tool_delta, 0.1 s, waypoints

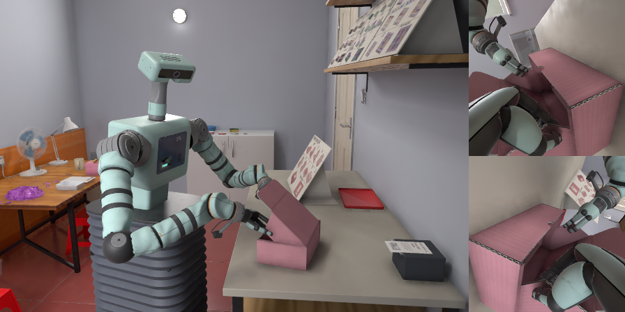R 106 468 1091, 79 51 -33, 39 -1 92, 0, tips 12 28 103, 18 37 104, 4 40 101. L 183 470 1284, 80 52 -31, 36 0 93, 4, tips 13 -27 103, 18 -42 105, 3 -45 101. Base. Camera 573, 0 20 98, 100 2 0

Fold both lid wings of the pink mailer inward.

R501497503502500500500t503519492i496477484m500500499 L500503454498500500530t500514501i500478499m500483503 B500500501
